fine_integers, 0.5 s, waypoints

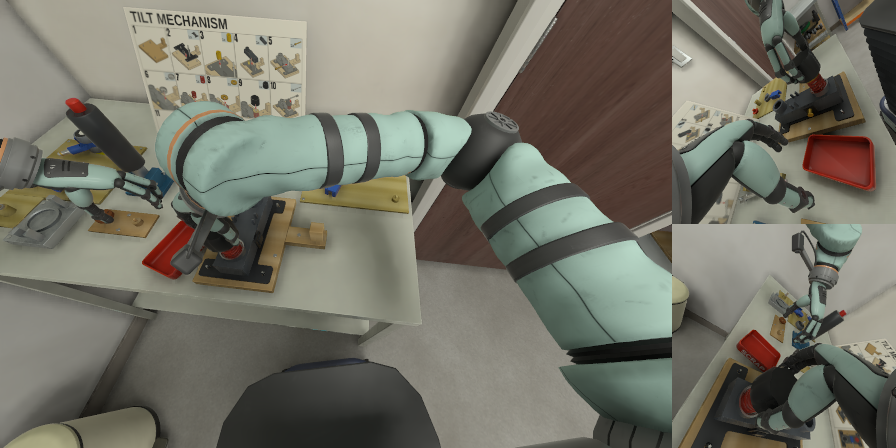R 412 154 130, 0 -1 -100, 55 83 -1, 56, tips 12 4 105, 21 73 105, 5 73 105. L 481 317 110, 0 0 -100, -39 92 0, 65, tips 13 -1 105, 20 -78 106, 5 -78 105. Base. Head -6 42. Camera 215 -7 442, 53 -8 -85, -10 -99 3
41243,15405,12959,9047,30052,-144,5638,1243,401,10469,2052,7290,10536,515,7309,10548,48124,31700,11031,-6276,30744,4,6461,1271,-80,10463,1988,-7810,10554,546,-7794,10535,0,0,0,-1059,7329

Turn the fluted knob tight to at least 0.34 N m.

41319,15420,12939,-4839,31015,104,5567,1249,523,10469,2050,7263,10534,511,7282,10549,48134,31745,10998,-6276,30750,3,6511,1274,-60,10419,1984,-7814,10551,543,-7811,10535,0,-10,-6,-1049,7329
